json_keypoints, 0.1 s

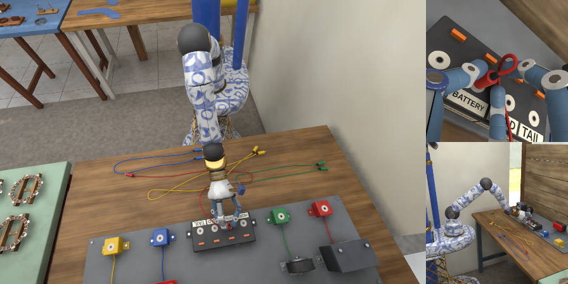R 741 8 83, 88 11 -46, 19 -97 13, 24, tips 0 -20 148, 15 9 147, -18 12 147. Base. Camera 837 -33 764, -52 2 -85, 7 100 -2
{"arm": {"points": [635.7, -4.7, 137.8, 737.3, 29.7, 79.8, 745.5, -12.7, 85.3], "thumb": [0.0, -20.0, 147.7], "index": [15.2, 8.6, 147.0], "middle": [-18.4, 11.8, 146.7]}, "base": [0.0, 0.0, 0.000]}

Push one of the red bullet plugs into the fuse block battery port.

{"arm": {"points": [636.3, -5.7, 135.3, 738.7, 25.7, 78.1, 745.6, -10.2, 82.7], "thumb": [0.0, -19.5, 146.8], "index": [10.1, 5.6, 147.0], "middle": [-14.5, 8.7, 146.7]}, "base": [0.1, 0.2, 0.000]}
